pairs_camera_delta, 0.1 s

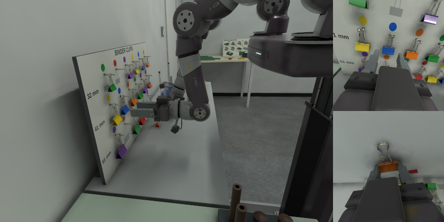R 12 16 1001, -36 89 28, 20 37 -91, 50. L -105 -7 668, -98 -2 20, 19 -40 90, 53. Base. Camera 425, -5 -92 -39

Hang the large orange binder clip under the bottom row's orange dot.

R: position x=+0 y=-5 z=-1 grip=-10 | L: position x=+26 y=+6 z=-11 rotation rx=-2.3 ry=+3.2 rz=-9.3
